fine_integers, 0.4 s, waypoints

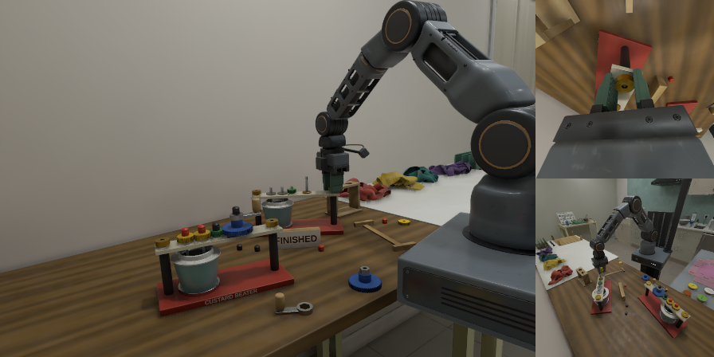R 536 -137 132, 0 0 -100, -93 38 0, 27. Base. Camera -54 691 365, 71 -68 -19, -70 -71 -6
53558,-13716,13220,-17540,26031,-4,2708,0,0,0

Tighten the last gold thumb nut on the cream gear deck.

53450,-13705,13316,-5037,30985,-23,1784,-25,0,1
